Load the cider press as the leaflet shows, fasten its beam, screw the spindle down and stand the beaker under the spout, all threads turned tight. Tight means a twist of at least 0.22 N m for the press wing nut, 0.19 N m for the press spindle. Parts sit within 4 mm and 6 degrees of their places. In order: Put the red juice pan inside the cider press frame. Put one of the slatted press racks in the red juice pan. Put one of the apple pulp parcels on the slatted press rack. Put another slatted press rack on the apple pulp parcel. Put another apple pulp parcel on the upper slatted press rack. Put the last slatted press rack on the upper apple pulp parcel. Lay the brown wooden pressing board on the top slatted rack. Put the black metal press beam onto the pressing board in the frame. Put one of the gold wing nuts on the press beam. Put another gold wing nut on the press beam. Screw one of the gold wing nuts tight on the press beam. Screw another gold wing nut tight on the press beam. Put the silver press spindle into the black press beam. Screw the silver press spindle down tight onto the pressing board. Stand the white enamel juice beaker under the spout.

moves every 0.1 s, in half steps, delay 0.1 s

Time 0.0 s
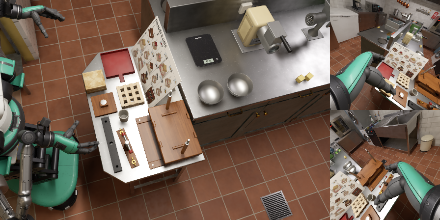C565 R444771340550556566570518431096t515488623i521606624m504606625r487607622l472604602e394777251 L399752457568563463455496411096t515512623i521394624m504394625r487393622l472396602e297779477

hold
R500496500 L500496500
R497486499e499492503 L497486499e491484497
R497472499e498482504 L497474499e484466494
R496460501e493468504 L496462501e481452493
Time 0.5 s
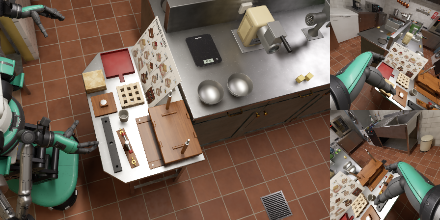C565 R444769340550556566570518431096t515488623i521606624m504606625r487607622l472604602e394777251 L399750457568563462455496411096t515512623i521394624m504394625r487393622l472396602e297778477

R496454501e493464504 L494454499e487448499
R497444499499500498500e494458506 L497444499501500497500e492442503
R502444499e493456504 L500444500e492440503
R502450499e489454502 L503450501500500500500e491440501
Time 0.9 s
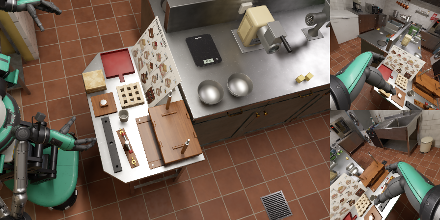C565 R443759340551556566570517431096t515488623i521606624m504606625r487607622l472604602e393770252 L399740457569562463455496411096t515512623i521394624m504394625r487393622l472396602e294768476

R500456500e491456501 L500454500e493444500
R500462500e491462501 L500462500e493452500
R500462500e493462500 L500460500e494454502
R501460502e493462500 L502460499e494452502
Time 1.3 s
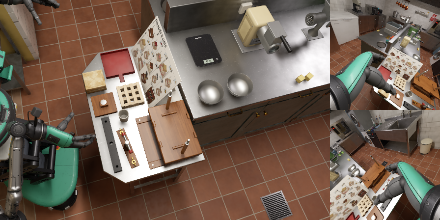C565 R443750340551556566570517431096t515488623i521606624m504606625r487607622l472604602e391761253 L399731457568563463455496411096t515512623i521394624m504394625r487393622l472396602e292756476

R500458500e494460502 L500458500e494450502
R500456500e493456500 L500456500e494448502
R502452499e493452500 L502452499e496444501
R502456499e494456502 L502456499e496448501
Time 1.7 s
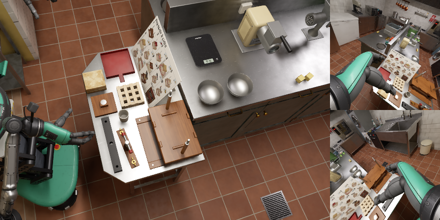C565 R443741341551556566570517431096t515488623i521606624m504606625r487607622l472604602e390752253 L399722457568563463455496411096t515512623i521394624m504394625r487393622l472396602e291746477

R502458499e497460502 L502456499e497450502
R502456499e496458501 L503456501e496448501
R501454502501500502500e496454501 L503454501e496446501
R501456502e497454502 L501454502e494446499
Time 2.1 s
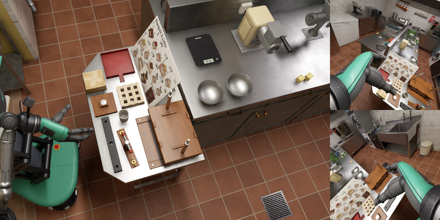C565 R443732340551556566570517431096t515488623i521606624m504606625r487607622l472604602e389743253 L399713457568563463455496411096t515512623i521394624m504394625r487393622l472396602e291736477

R500456500e497456502 L500454500e493446497
R502462499e494460499 L500462500e491448497
R502472499e496468498 L502472499e488456493
R500486500e497482499 L502484499e494470494
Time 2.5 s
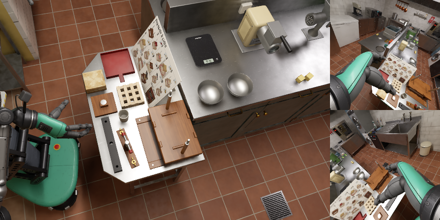C565 R444723340550556566570518431096t515488623i521606624m504606625r487607622l472604602e388735254 L399705457568563463455496411096t515512623i521394624m504394625r487393622l472396602e289725477

R500496500 Le498488497
hold
hold
hold
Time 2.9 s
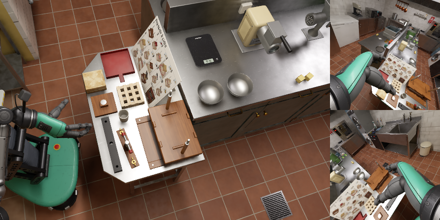C565 R444723340550556566570518431096t515488623i521606624m504606625r487607622l472604602e388732253 L399704457568563463455496411096t515512623i521394624m504394625r487393622l472396602e288722476

hold
hold
B503498502
B509493505
B516487509
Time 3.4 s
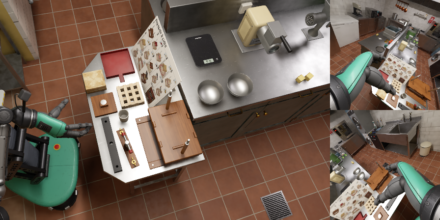C565 R444722341550556566570518431096t515488623i521606624m504606625r487607622l472604602e388732253 L399704457568563463455496411096t515512623i521394624m504394625r487393622l472396602e288722476

L508498495501500502500 B523482513
B530477516
B536473519
L508500497 B540470522
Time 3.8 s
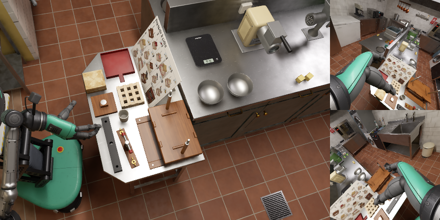C565 R453722339548556568572518433096t515488623i521606624m504606625r487607622l472604602e401732249 L404704454570563465458496409096t515512623i521394624m504394625r487393622l472396602e294722468

L504500499 B544467525
B546465526
B548464526
B548464526
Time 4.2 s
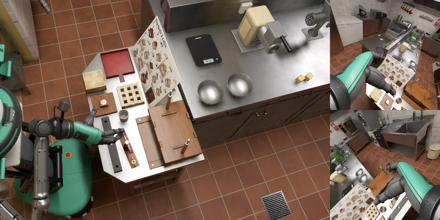C565 R473722335543556571577518439096t515488623i521606624m504606625r487607622l472604602e426732243 L417704447572563470464496407096t515512623i521394624m504394625r487393622l472396602e305722454

B548464526
B545466525
B542468523
B537472521
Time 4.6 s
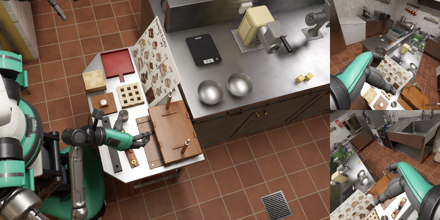C565 R495723332538556574581518444096t515488623i521606624m504606625r487607622l472604602e455732237 L432704439573563475471496404096t515512623i521394624m504394625r487393622l472396602e318722439

B532476518
B525481514
B518485510
B511491506
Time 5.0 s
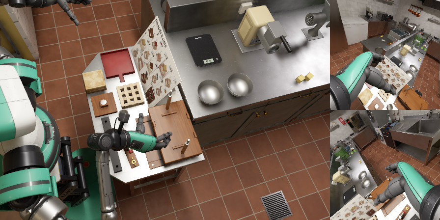C565 R511723332534556576584519449096t515488623i521606624m504606625r487607622l472604602e475732235 L442704436574563479476496403096t515512623i521394624m504394625r487393622l472396602e328722430

hold
hold
hold
hold
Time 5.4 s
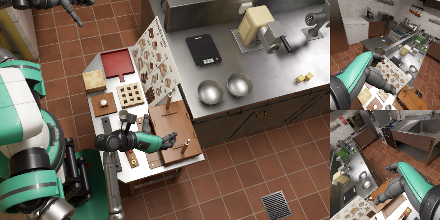C565 R514723332533556576584518449096t515488623i521606624m504606625r487607622l472604602e480732234 L444704435575563480477496403096t515512623i521394624m504394625r487393622l472396602e331722428

hold
hold
L507510507501498502500
L510526520505494504500t500498501i500502501m500503500r500503500l500502501
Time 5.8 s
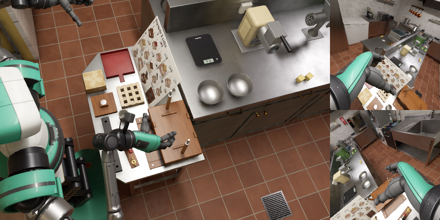C565 R513722332533556576584518449096t515488623i521606624m504606625r487607622l472604602e479732234 L443704435575563480477496403096t515512623i521394624m504394625r487393622l472396602e331722428

L516546535506490506500t500492501i500508501m500508500r500509500l500506503
L524560544508488505500t500489501i500511501m500512500r500512500l500508504
L530572550509486506500t500488500i500513500m500512500r500512500
L534582549509484506500t500488500i500511500m500512500r500512500l500504502
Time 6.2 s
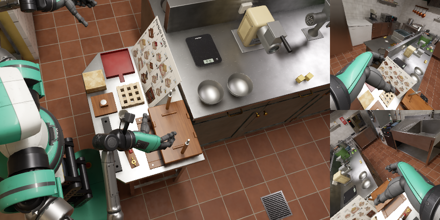C565 R513722332534556576584518449096t515488623i521606624m504606625r487607622l472604602e479732234 L446712441574566486482499402088t515505624i521402626m504401625r488401622l472401605e330720427

L537588545507482507500t500487500i500512500m500512500r500512500l501507503
L537592543508482509500t500486500i500512500m500512500r500512500l501512503
L534594538510480512500t500487500i500512500m500512500r500512500l500516502
L532598531511480514500t500489500i500512500m500512500r500512500l500513500
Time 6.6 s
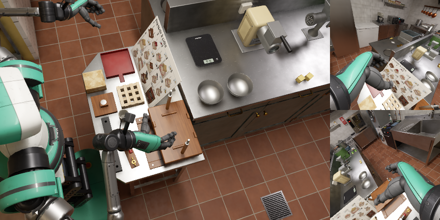C565 R513722332534556576584518449096t515488623i521606624m504606625r487607622l472604602e479732234 L452727450572570496492503400062t515492624i521415626m504414625r488415622l472407608e333716429

L530600524512480518500t500491500i500512500m500512500r500512500l500510500
L528602518513480523500t500491500i500512500m500512500r500512500l500511500
L525604512514480525500t500491500i500506500m500507500r500505500l500512500
L520606509515482526500t500492500i500506500m500505500r500505500l500506500
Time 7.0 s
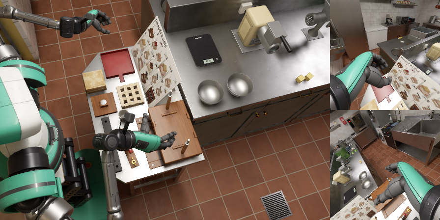C565 R513722332534556576584518449096t515488623i521606624m504606625r487607622l472604602e479732234 L459750457561578513505512401030t515477624i521432626m504431625r488431622l473426609e346715439

L514606503514484529500t500497500i500503500m500504500r500503500l500505500
L510606501515484531500t500501500i500501500m500501500l500502500
L508608497515486531500t500495499i500504499m500502499r500502500
L506610498514486529500t500498500i500501500m500501500
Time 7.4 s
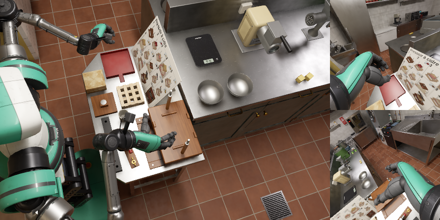C565 R513722332534556576584518449096t515488623i521606624m504606625r487607622l472604602e479732234 L461772459542587527513524404019t515471624i521437626m504437625r488436622l472434609e364728449

L503610498514488529500t500496499i500502499
L501610497513488527500t501493498i500503499m500503499
L499608498515488526500t500501500i500499500m499500500e556576490
L499608498514490525500m500499500e552568485
